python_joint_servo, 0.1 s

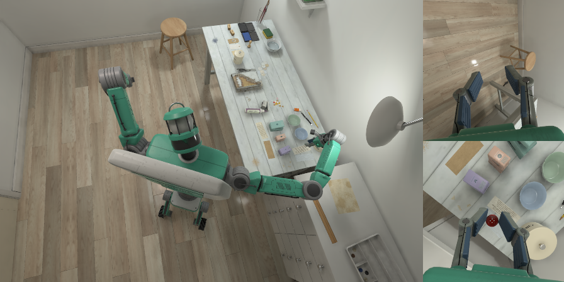R joints 131 88 58 78 106 93 -69, 416 -688 203, 15 27 -95, 87 -50 0, 22. L joints 150 17 -28 115 3 9 -91, 505 591 192, 54 35 -76, 63 42 65, 40. Torso joints 240. Base. Camera -277 -136 1441, 38 4 -92, 27 -96 7
right.servo_j([2.294, 1.535, 1.018, 1.358, 1.851, 1.631, -1.204])
right.gripper.move(0.022)
left.servo_j([2.626, 0.298, -0.481, 2.003, 0.050, 0.155, -1.594])
left.gripper.move(0.040)
torso.move(0.240)
base.move(0.000, 0.000, 0.000)

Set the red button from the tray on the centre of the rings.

right.servo_j([2.294, 1.533, 1.018, 1.360, 1.850, 1.631, -1.200])
right.gripper.move(0.017)
left.servo_j([2.623, 0.301, -0.481, 1.998, 0.049, 0.153, -1.594])
base.move(0.049, 0.008, 0.054)
